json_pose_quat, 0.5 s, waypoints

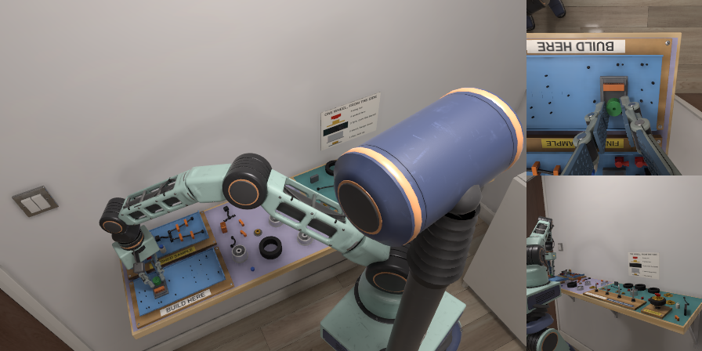R 547 370 67, -1 0 -100, 9 100 0, 20. Base. Camera -161 460 1005, 57 -43 -70, -68 -72 -11
{"arm": {"position": [0.547, 0.370, 0.067], "rotation": [0.003, -0.047, -0.999, 0.002], "gripper": 0.020}, "base": [0.000, 0.000, 0.000]}

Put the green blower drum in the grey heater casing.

{"arm": {"position": [0.548, 0.371, 0.064], "gripper": 0.010}}
